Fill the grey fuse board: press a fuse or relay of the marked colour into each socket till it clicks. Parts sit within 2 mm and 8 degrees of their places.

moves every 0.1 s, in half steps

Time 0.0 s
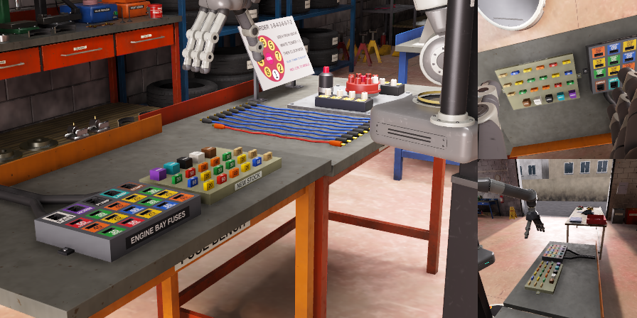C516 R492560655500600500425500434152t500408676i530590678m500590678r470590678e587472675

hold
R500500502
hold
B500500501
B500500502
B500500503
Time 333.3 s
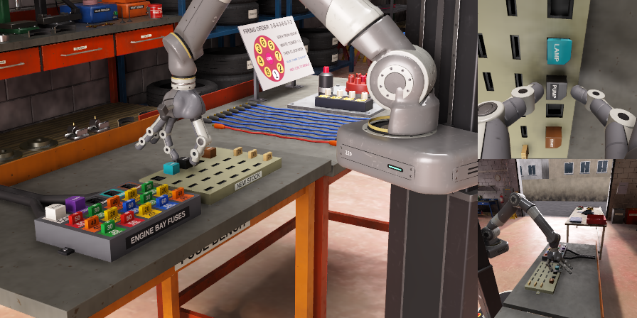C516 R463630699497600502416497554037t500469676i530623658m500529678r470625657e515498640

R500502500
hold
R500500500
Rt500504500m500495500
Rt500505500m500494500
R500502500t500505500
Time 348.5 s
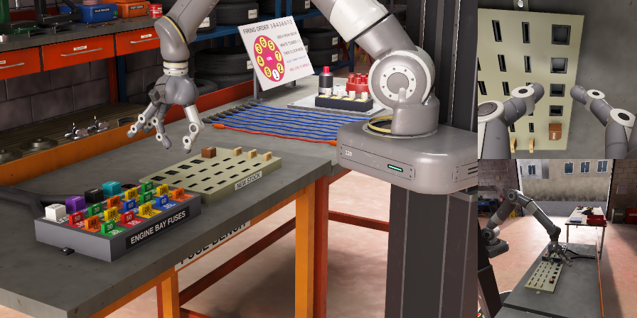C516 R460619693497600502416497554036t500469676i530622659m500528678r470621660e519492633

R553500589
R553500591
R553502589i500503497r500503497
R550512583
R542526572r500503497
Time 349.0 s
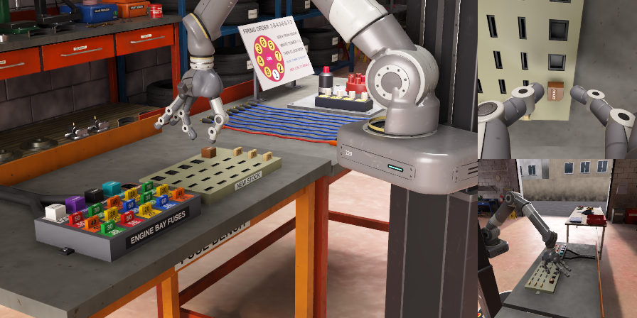C516 R475621717497600501416497554036t500469676i530622659m500528678r470619662e522495647

R527542544i500504496r500503497
R511546517i500504496r500503497
R500534502r500506494
R500520500
R500508500
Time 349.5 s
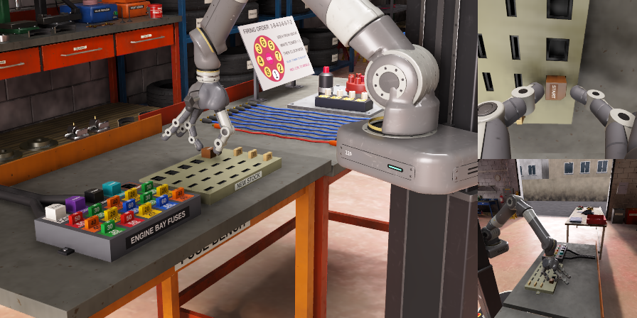C516 R477630722497600502416497554036t500469676i530622659m500528678r470618662e520501653

hold
R500500498
hold
Rt500504500i500503497m500497500
Rt500505500m500496500
R500502500
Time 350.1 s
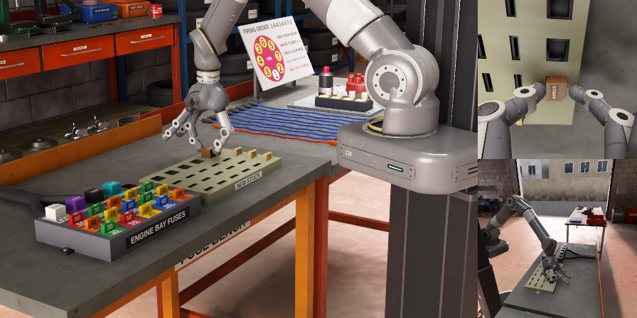C516 R477630722497600502416497554030t500472676i530622660m500526678r470619662e520501653

Rt500505500i500503497m500496500
Rt500500501m500496500
Rt500499500
Rt500501499m500499500
Rt500508497i500502498m500491497r500504497
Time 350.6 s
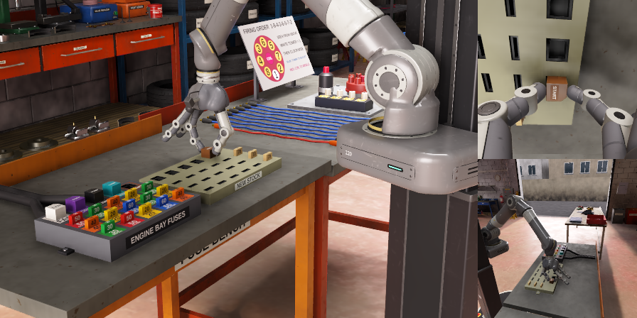C516 R477630722497600502416497554027t500473676i530621661m500523678r470619662e520501653

Rt500515495i500498501m500482493r500501500
Rt500519494i500495504m500476490r500496503
R500498500t500517494i500493505m500476490r500491507
R500484500i500495504r500491506
R500470500i500497502m500475490r500495503
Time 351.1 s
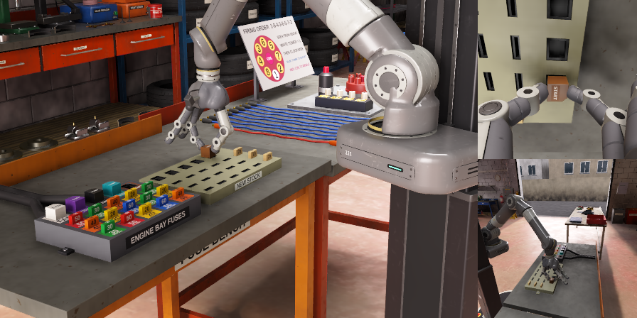C516 R477628722497600502416497554023t500476675i530609670m500522677r470609670e520500653

R499458496i500499500r500498501
R494454491
R478458465
R464468437
R453482418
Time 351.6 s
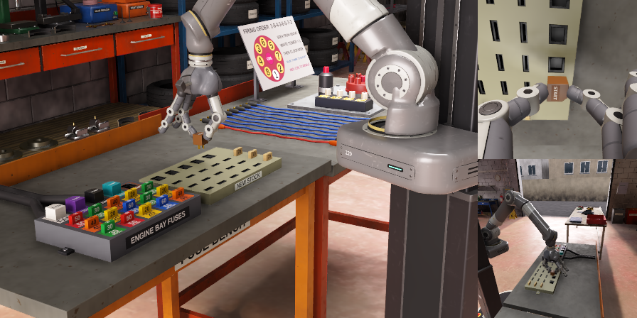C516 R471617712497600502416496554023t500476675i530603674m500522677r470603673e523494645

R447494411
R445500409
R445500408
R447500407
R447500407
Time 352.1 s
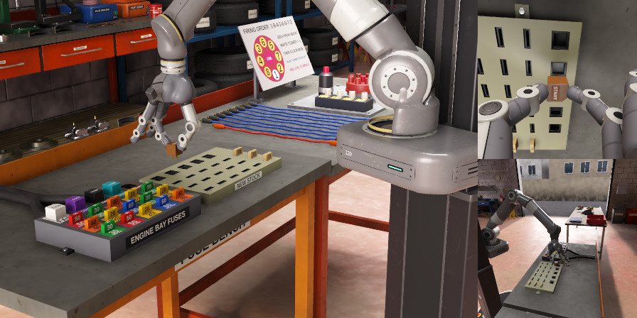C516 R456617686497600502416496555023t500476675i530602674m500522677r470603673e519492632

R447500409
R445500409
R445500409
R447500409
R450500413
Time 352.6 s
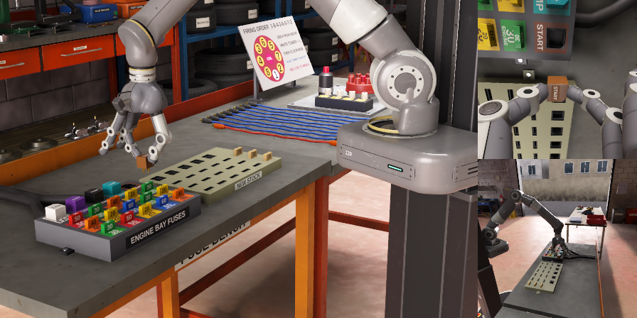C516 R441617661497600502416497555023t500476675i530602674m500522677r470603673e514493619

R453502420
R464512439
R478522461
R489522482
R497514494
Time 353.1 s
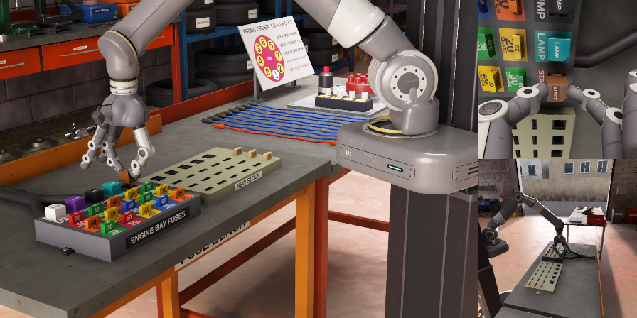C516 R434621648497600502416497555023t500476675i530602674m500522677r470603673e510496613

R500506502
hold
hold
hold
R502502498t500520492m500470486
R502506498t500531486i500507496m500454474r500506496
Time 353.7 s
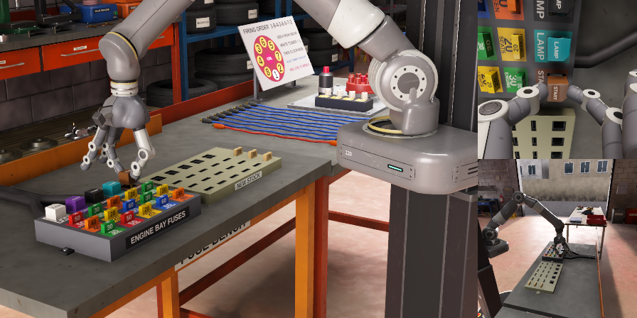C516 R434622649497600502416497554023t500476675i530602674m500522677r470603673e509497613

R502510498t500535482i500506496m500449468
R502510498t500535482r500505497
R504512497m500448467
R504516497
R504520497
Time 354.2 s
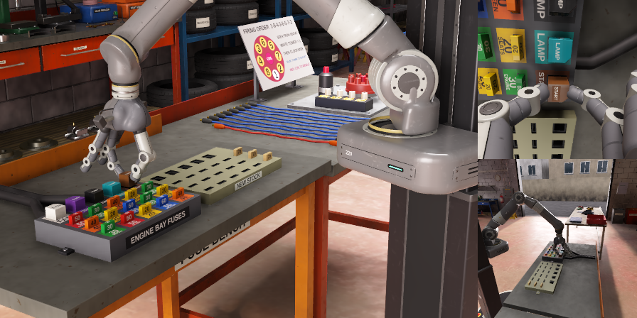C516 R434624648497600502416496554021t500478674i530604673m500522677r470608671e509497613

R504524497
R506524497
R506528497i500504497m500448468
R506532497
R506536497
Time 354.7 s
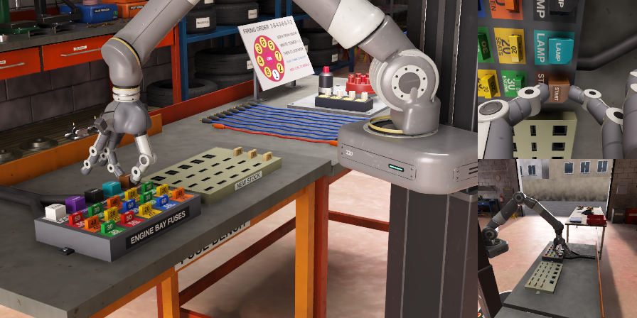C516 R434626648496600502416495554021t500478674i530603673m500523677r470608670e508498613

hold
hold
R504522497t500518493i500503498m500471488
R504516497t500499500i500501500m500499501
R502510498t500498500m500500501
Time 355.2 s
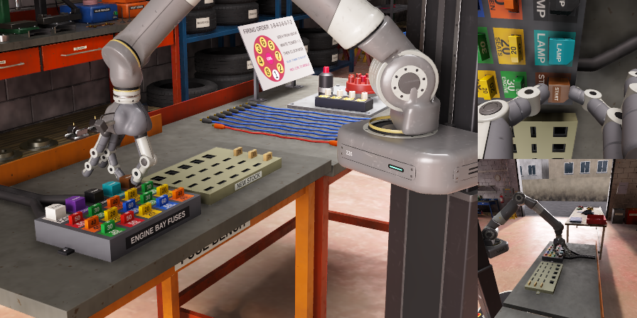C516 R434626648496600502416495554023t500478674i530601675m500524676r470608670e508498613

R502506500t500497500m500501500
R500500500t500496500m500501499
R500492500t500493501i500507496m500504500r500505497
R500480500t500492501i500513491m500506500r500507495
R500468500i500516489
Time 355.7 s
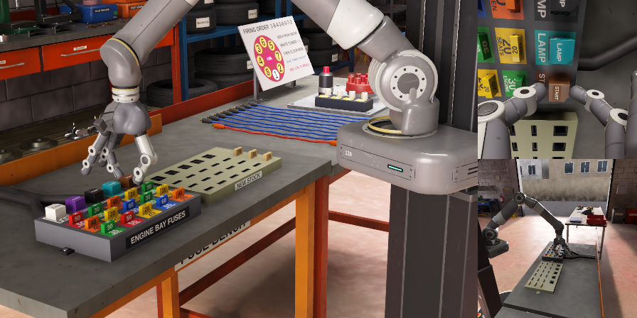C516 R434624648497600502416497554034t500471675i530607671m500529677r470610669e509497613

R500452500t500495501i500514490m500503501r500511491
R500438500i500510492r500509492
R500422500i500507494r500509492
R504416497r500509492
R518422489r500507494
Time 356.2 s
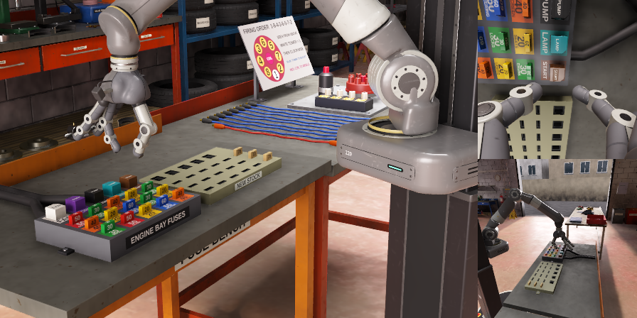C516 R435606648497600502416496554042t500467675i530623659m500532678r470619662e517490612

R535434476i500502498r500506495
R546452470r500505496
R548472470
R537486476i500502498r500502498
R524490484i500503497
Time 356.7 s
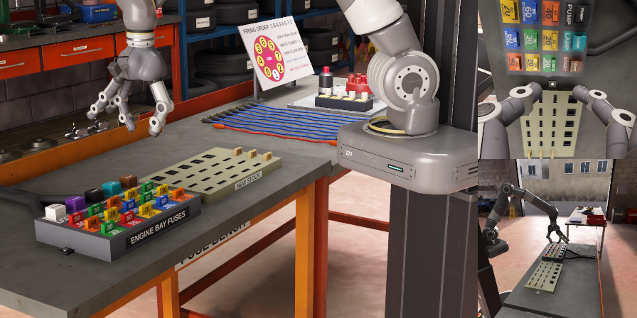C516 R446594641496600502416496554042t500467675i530622659m500532678r470623658e530480608

R511496492
R504500497
Rr500503497
hold
hold
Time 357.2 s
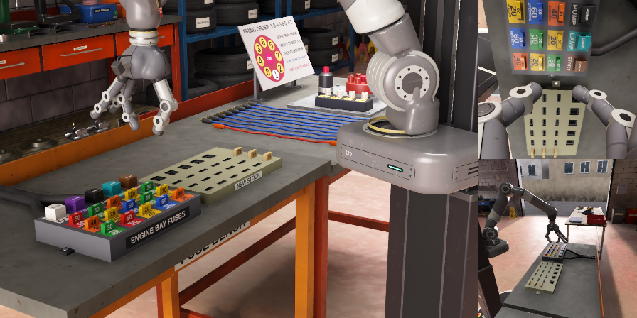C516 R447593640497600502416497554042t500467675i530622659m500532678r470623659e532479608

hold
hold
hold
hold
hold
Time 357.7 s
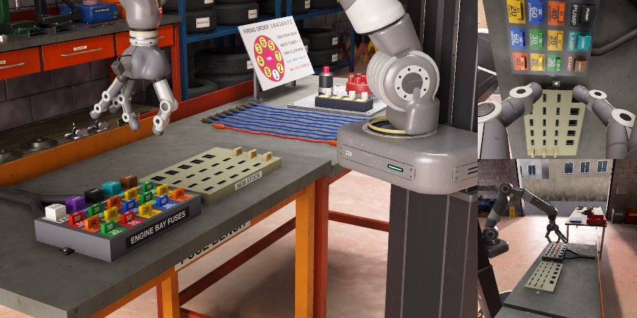C516 R447593640497600502416497554042t500467675i530622659m500532678r470622659e532480608

done
